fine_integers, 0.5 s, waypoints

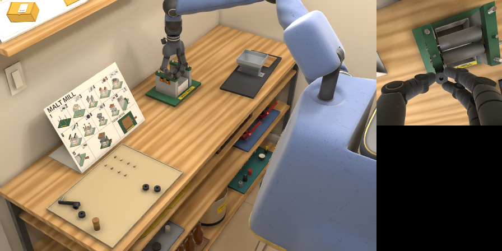R 862 -486 150, 1 1 -100, -38 -93 -1, 12, tips 0 -17 176, 15 18 177, -15 16 177. Base. Camera -146 1031 1297, 41 -67 -63, -85 -53 1
86178,-48605,15044,-30751,6011,-61,1178,0,-1725,17572,1517,1771,17735,-1517,1635,17747,0,0,0

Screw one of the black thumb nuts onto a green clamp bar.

86420,-48746,14881,-24236,19827,8,0,0,-576,17096,1517,669,17340,-1517,833,17515,11,73,0
